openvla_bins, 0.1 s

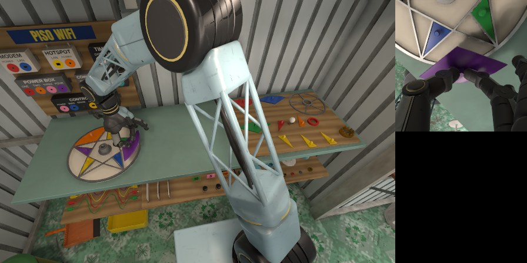R -300 42 810, 10 68 73, 32 -72 62, 6, tips 0 -15 175, 30 95 176, 0 14 178, -30 95 176. Base. Camera 723, 0 -66 -75

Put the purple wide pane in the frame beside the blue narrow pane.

127 133 133 128 128 128 0 128 128 128 128 128 128 128 128 128 128 128 128 128 128 128
